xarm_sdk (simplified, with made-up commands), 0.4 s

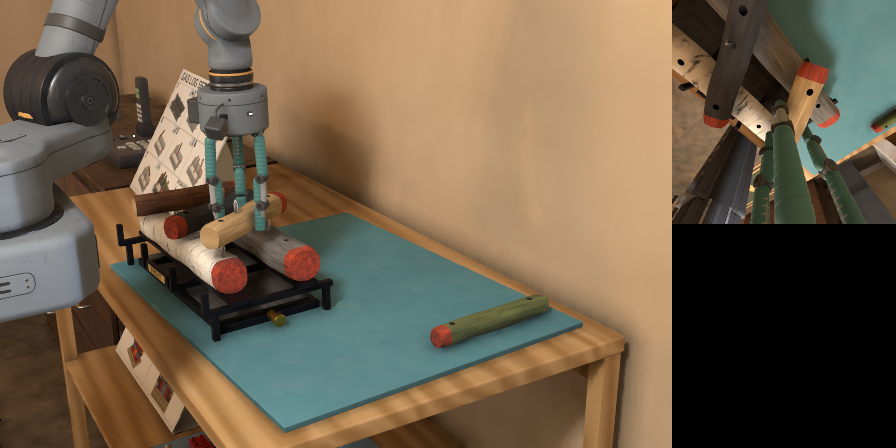R 430 201 152, 0 0 -100, 100 7 0, 51. Base. Camera -38 -947 562, 46 83 -32, 87 -49 -2
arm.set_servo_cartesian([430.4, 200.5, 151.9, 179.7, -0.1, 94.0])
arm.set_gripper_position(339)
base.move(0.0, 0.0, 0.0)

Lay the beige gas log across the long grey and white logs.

arm.set_servo_cartesian([430.5, 200.8, 142.2, 179.7, 0.0, 94.0])
arm.set_gripper_position(277)
base.move(0.0, 0.1, 0.0)
